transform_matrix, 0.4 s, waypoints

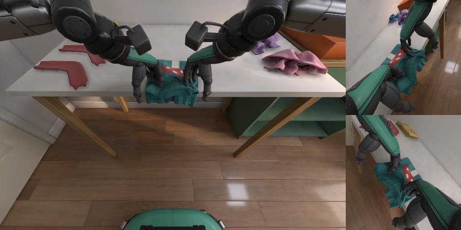R 534 -71 831, -11 -1 -99, 89 45 -10, 76, tips 15 1 124, 21 92 125, 4 92 126, -12 93 122, -27 92 108. L 526 68 829, -11 -1 -99, -84 54 8, 76, tips 15 -1 124, 21 -92 125, 4 -93 125, -12 -93 122, -27 -94 107. Base. Head 0 32. Camera 246 0 1085, 59 0 -81, 0 -100 0
right matrix: -0.453 0.885 -0.106 0.534 0.891 0.455 -0.008 -0.071 0.042 -0.098 -0.994 0.831; gripper: 0.076; thumb: 0.015 0.001 0.124; index: 0.021 0.092 0.125; middle: 0.004 0.092 0.126; ring: -0.012 0.093 0.122; little: -0.027 0.092 0.108
left matrix: -0.536 -0.837 -0.106 0.526 -0.842 0.540 -0.009 0.068 0.065 0.085 -0.994 0.829; gripper: 0.076; thumb: 0.015 -0.001 0.124; index: 0.021 -0.092 0.125; middle: 0.004 -0.093 0.125; ring: -0.012 -0.093 0.122; little: -0.027 -0.094 0.107
base: 0.000 0.000 0.000
head: -0.001 0.559

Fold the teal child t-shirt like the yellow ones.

right matrix: -0.453 0.885 -0.108 0.540 0.890 0.455 -0.008 -0.071 0.042 -0.100 -0.994 0.831; middle: 0.005 0.093 0.126; little: -0.028 0.094 0.108
left matrix: -0.530 -0.842 -0.100 0.532 -0.846 0.534 -0.009 0.068 0.061 0.080 -0.995 0.829; gripper: 0.075; index: 0.021 -0.093 0.125
base: -0.004 0.000 0.000
head: 0.007 0.558
